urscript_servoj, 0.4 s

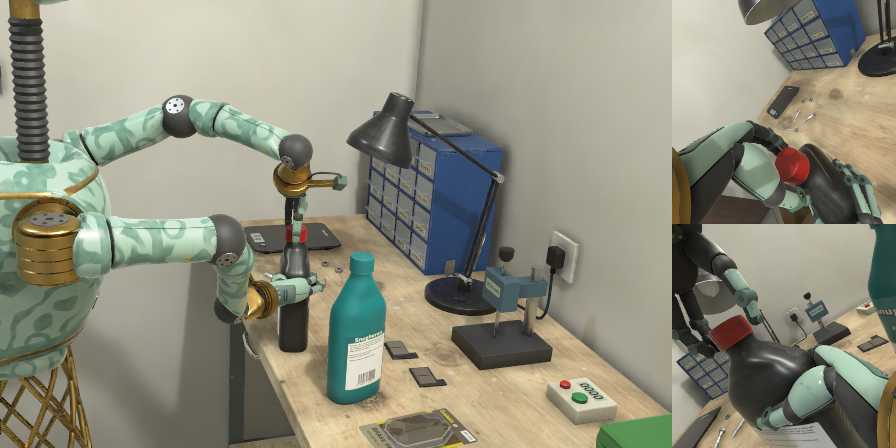R joints 90 -10 35 79 -18 59 54, 490 126 129, 31 94 -17, 95 -31 -1, 53, tips 13 5 106, 18 71 107, 4 70 106. L joints 117 -1 51 56 104 97 -57, 486 127 219, 0 0 -100, -19 -98 0, 55, tips 12 -6 104, 18 -73 105, 4 -74 105. Torso joints 779. Camera 106 -1180 726, 31 89 -34, 95 -31 6
servoj([1.5674, -0.1689, 0.6025, 1.3747, -0.3128, 1.0320, 0.9467]) # right
rq_move(89) # right
set_thumb([0.013, 0.005, 0.106]) # right
set_index([0.018, 0.071, 0.107]) # right
set_middle([0.004, 0.070, 0.106]) # right
servoj([2.0439, -0.0259, 0.8865, 0.9750, 1.8170, 1.6982, -1.0005]) # left
rq_move(81) # left
set_thumb([0.012, -0.006, 0.104]) # left
set_index([0.018, -0.073, 0.105]) # left
set_middle([0.004, -0.074, 0.105]) # left
set_torso([0.779])

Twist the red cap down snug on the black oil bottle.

servoj([1.5669, -0.1665, 0.6015, 1.3798, -0.3160, 1.0369, 0.9482]) # right
rq_move(136) # right
set_thumb([0.012, 0.022, 0.106]) # right
set_index([0.018, 0.065, 0.108]) # right
set_middle([0.004, 0.061, 0.104]) # right
servoj([2.0418, -0.0307, 0.8844, 0.9705, 1.8159, 1.7018, -0.9913]) # left
rq_move(80) # left
set_thumb([0.012, -0.005, 0.104]) # left
set_middle([0.004, -0.073, 0.105]) # left
